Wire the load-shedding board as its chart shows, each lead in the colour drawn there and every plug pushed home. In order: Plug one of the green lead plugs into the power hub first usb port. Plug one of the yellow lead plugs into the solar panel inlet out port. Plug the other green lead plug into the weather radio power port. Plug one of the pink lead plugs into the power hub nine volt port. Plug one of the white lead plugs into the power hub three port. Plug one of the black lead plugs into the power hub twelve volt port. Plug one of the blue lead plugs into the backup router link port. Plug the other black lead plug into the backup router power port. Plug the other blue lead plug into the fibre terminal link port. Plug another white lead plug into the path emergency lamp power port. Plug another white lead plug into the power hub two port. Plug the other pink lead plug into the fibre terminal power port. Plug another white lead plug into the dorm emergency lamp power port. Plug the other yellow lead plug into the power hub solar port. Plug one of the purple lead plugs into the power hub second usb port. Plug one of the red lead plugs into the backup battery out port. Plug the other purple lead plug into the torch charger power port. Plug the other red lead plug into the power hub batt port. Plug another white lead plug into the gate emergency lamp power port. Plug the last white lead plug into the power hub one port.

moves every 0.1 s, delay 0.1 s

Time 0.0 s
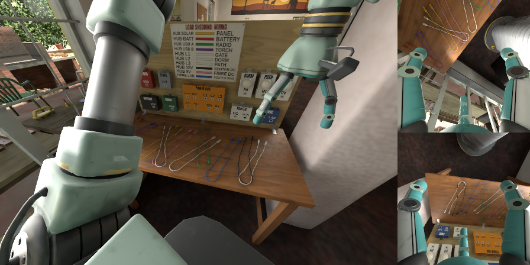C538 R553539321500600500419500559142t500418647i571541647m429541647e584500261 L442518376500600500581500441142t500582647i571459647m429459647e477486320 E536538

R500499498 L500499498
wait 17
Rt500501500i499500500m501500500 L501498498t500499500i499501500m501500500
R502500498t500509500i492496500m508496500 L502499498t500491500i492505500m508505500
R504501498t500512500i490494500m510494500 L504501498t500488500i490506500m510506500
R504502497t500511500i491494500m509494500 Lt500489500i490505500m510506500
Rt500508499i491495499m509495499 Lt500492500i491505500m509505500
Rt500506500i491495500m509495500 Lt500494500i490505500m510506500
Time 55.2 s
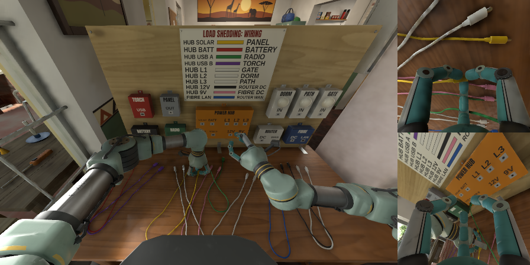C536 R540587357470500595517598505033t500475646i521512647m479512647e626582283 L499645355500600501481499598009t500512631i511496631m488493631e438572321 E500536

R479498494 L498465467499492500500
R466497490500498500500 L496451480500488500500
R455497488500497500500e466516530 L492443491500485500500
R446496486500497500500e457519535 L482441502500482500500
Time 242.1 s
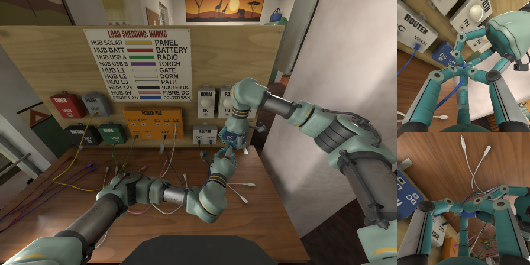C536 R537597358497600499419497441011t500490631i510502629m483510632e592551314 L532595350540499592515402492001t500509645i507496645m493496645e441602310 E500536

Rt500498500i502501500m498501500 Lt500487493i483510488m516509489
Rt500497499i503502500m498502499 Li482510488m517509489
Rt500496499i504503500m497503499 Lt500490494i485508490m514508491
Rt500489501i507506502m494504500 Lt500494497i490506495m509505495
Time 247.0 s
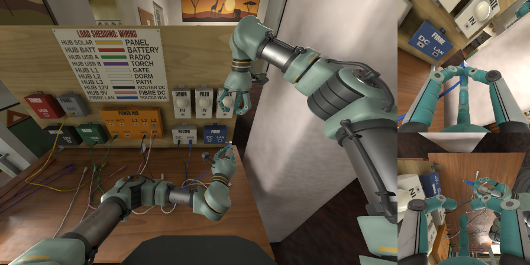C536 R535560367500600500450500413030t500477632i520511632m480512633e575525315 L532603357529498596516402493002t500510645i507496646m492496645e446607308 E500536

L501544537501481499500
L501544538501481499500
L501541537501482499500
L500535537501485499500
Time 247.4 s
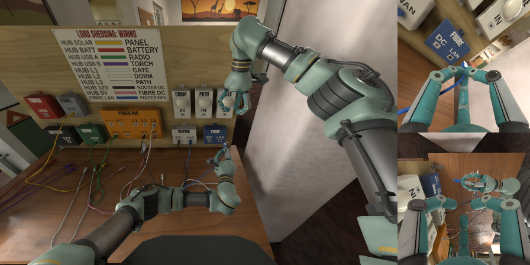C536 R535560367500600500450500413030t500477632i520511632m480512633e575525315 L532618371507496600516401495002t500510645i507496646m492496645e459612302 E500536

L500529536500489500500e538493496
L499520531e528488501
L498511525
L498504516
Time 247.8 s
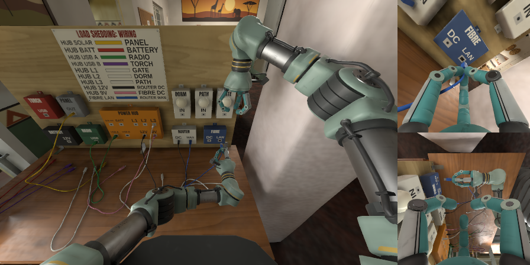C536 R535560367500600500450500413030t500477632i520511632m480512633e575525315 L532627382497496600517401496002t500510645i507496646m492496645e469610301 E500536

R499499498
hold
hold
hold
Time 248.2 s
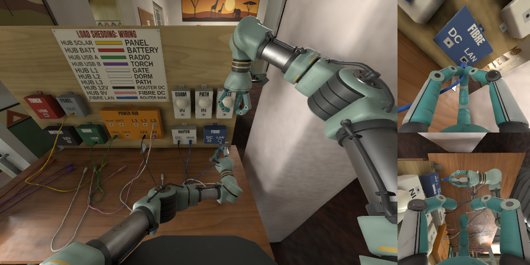C536 R535560367500600500450500413030t500477632i520511632m480512633e576525315 L532628384497496600516401497002t500510645i507496646m492496645e470609302 E500536

hold
L500499505501497500500
L501499510501495500500
L502499512501495501500
L501498510
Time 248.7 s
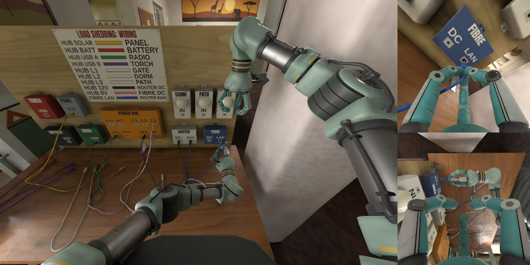C536 R535560367500600500450500413030t500477632i520511632m480512633e576525315 L532628386495496600517401497002t500510645i507496646m492496645e474608301 E500536

L499498508
L498498507
hold
hold
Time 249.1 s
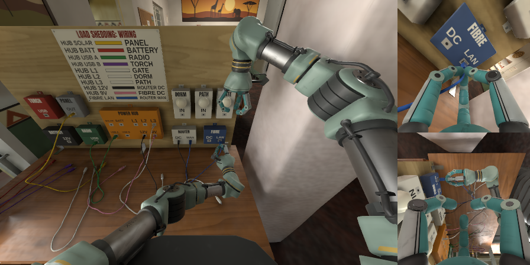C536 R535560367500600500450500413030t500477632i520511632m480512633e575525315 L533628390492495600518402497002t500510645i507496646m492496645e478606301 E500536

Li494503496m506503497
L499498500t500495498i492504496
Lt500494497i491505495m508504495
Lt500493497m509505495
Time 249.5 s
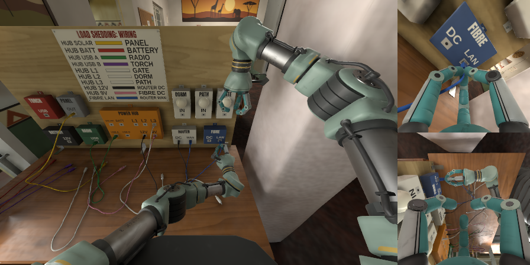C536 R535560367500600500450500413030t500477632i520511632m480512633e575525315 L533628390492495600518402497002t500509645i507496646m492496645e478606301 E500536

L498498501t500493496i489506493m510506494
L498498504t500492496i488507493m511506494
L498498507t500491495i487507492m512507493
L498497509t500490495i486508491m513507492
L498498509t500489494i485508490m514508491
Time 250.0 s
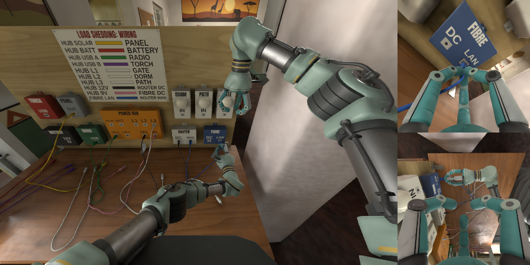C536 R535560367500600500450500413030t500477632i520511632m480512633e575525315 L533628392492495600518402497001t500509645i507496645m493496645e480605301 E500536

L496497511i484509490m515508490
L496498512t500488494i483509489m516509490
L495497513t500487493i483510488m517509489
L495498513i482510488
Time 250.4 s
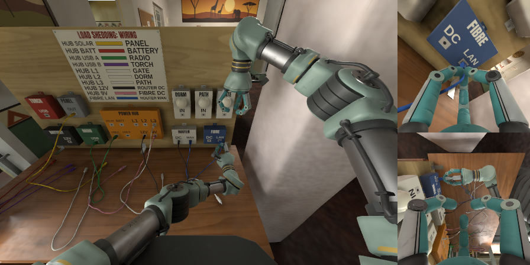C536 R535560368500600500450500413030t500477632i520511632m480512633e575525316 L533628394492495600518402497001t500509645i507496645m493496645e482604302 E500536

L496498510
L496498507m517510489
L496498501
L496498497
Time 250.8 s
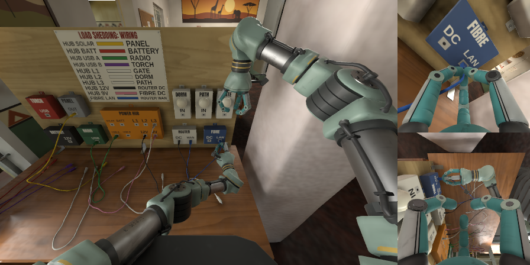C536 R535560368500600500450500413030t500477632i520511632m480512633e575525316 L533628395492495600517402497001t500509645i507496645m493496645e482604302 E500536

L496498495
L497498495
Lm517510488
hold
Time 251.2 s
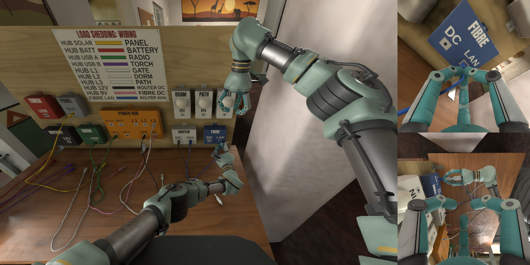C536 R535560367500600500450500413030t500477632i520511632m480512633e575525315 L533628392492496600518402497001t500509645i507496645m493496645e480605301 E500536

Li483510488m516509489
Lt500492496i488507493m511506493
L498498498t500496498i493504496m506503497
Lt500497499i495503498m504502498
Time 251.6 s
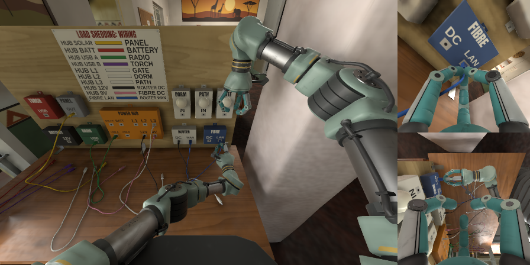C536 R535560367500600500450500413030t500477632i520511632m480512633e575525315 L533628392492495600518402497001t500509645i507496645m493496645e480605301 E500536

hold
L499498499t500501500i499500499m500500499
L499498501t500509500i507496500m493496500
Lt500514501i513492501m488493501
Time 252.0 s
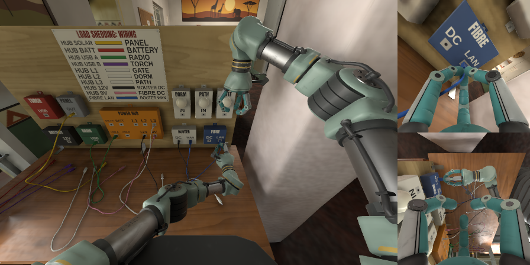C536 R535560367500600500450500413030t500477632i520511632m480512633e575525315 L532628392492495600518402497003t500510646i508496646m492496645e479605301 E500536

L499497499i513492501m488493502
L499493490i509495501
L498488481i504498500
L496479470
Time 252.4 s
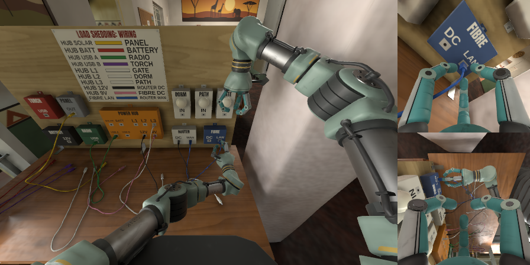C536 R535560367500600500450500413030t500477632i520511632m480512633e575525315 L532626390492496600518402497031t500524647i521488647m480489647e477606301 E500536

L492471463500501499500e467510506
L478467463500503499500
L462467468500504500500
L449471475500506500500
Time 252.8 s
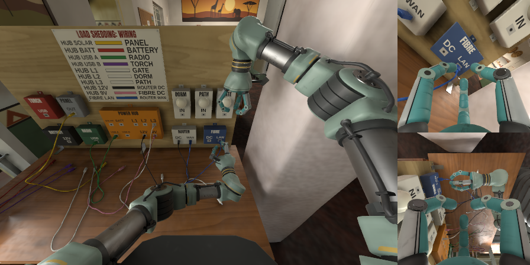C536 R535560367500600500450500413030t500477632i520511632m480512633e575525315 L529618380494496600517401497031t500524647i521488646m480488647e467609303 E500536

L442473480500507500500
L440475482500508500500
L439476483500508500500e423487503
L440477483500508500500e424481500
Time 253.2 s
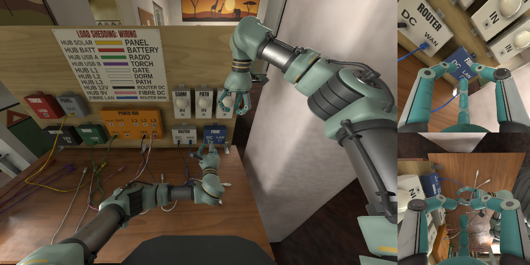C536 R535560367500600500450500413030t500477632i520511632m480512633e576525315 L508608372504497600517401497031t500524647i521488646m480488647e436609305 E500536

L440477484500507500500
L440477484500507500500
L439476484500507500500
L440477483499508501500
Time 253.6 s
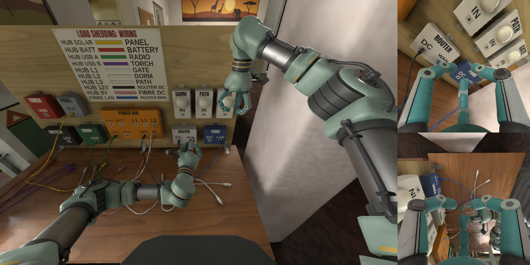C536 R535560367500600500450500413030t500477632i520511632m480512633e576525315 L487601367513498599516401496031t500524647i521488646m480488647e410601302 E500536

L440477483499508501500e427458476
L441477484499508500500
L442477484499508500500
L445478485500507500500
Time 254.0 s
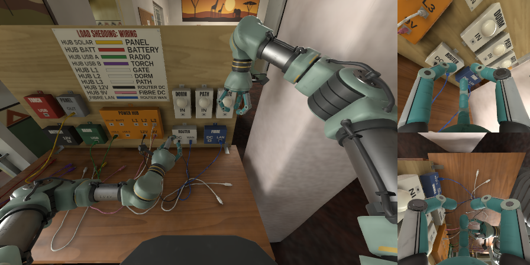C536 R535560367500600500450500413030t500477632i520511632m480512633e576525315 L467593362523499597516401495032t500524647i521488646m479488647e386587292 E500536

L450480485500507500500
L460484488500506500500
L471488491
L484492495
